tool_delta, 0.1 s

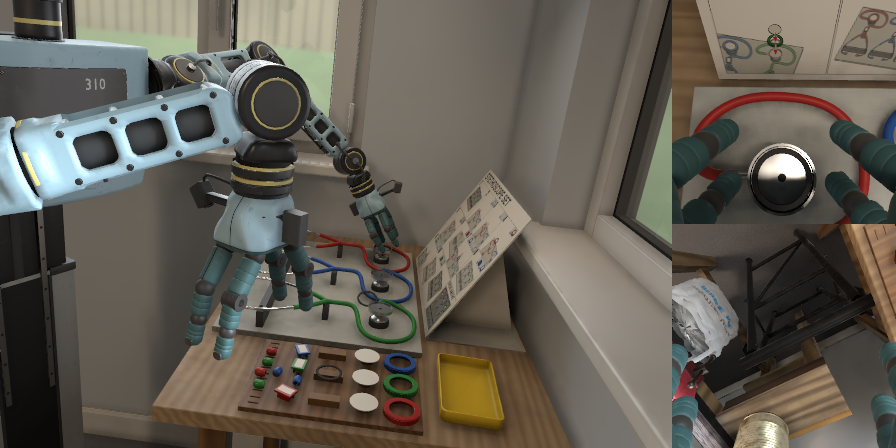R -59 278 521, 0 100 0, 55 0 84, 112, tips 19 -66 131, 19 66 131, -19 66 131, -19 -66 131. L 174 461 1314, 53 85 -5, -9 0 -100, 54, tips 19 35 131, 19 -35 131, -19 -36 131, -19 35 131. Base. Camera 522, 3 31 95, 100 -9 0

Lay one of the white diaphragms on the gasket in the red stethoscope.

R500500500500500500500 L504505491500498500501t500500500i500500500m500500500r500501500 B500500500
